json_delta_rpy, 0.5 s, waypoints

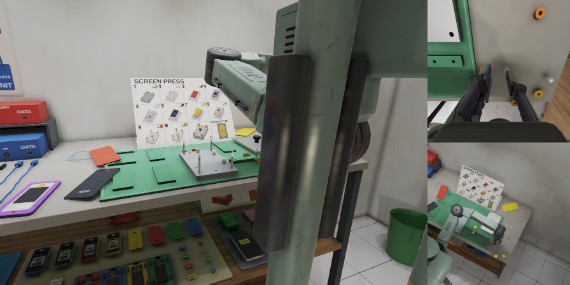R 585 -326 64, 0 1 -100, 2 -100 -1, 27. Base. Camera -59 284 284, 90 -33 -28, -34 -94 1

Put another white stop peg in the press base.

{"arm": {"position": {"x": 1.7, "y": -20.9, "z": -1.8}, "rotation": {"roll": -0.5, "pitch": -0.2, "yaw": 0.0}}, "base": {"forward": -0.2, "left": 0.1, "turn_left": 0.0}}
